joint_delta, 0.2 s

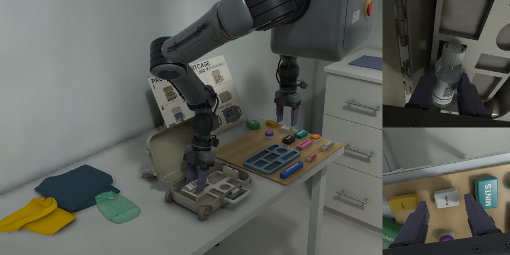R joints 56 68 -116 81 -32 -4 23, 304 -522 56, -1 0 -100, -99 17 0, 57. L joints 62 -2 -126 69 -64 -21 -111, 359 72 47, 5 27 -96, -99 17 0, 37. Torso joints 590. Base. Camera -423 1209 877, 52 -75 -41, -83 -56 -4

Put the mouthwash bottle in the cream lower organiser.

L501500500500500500500491 B500500500
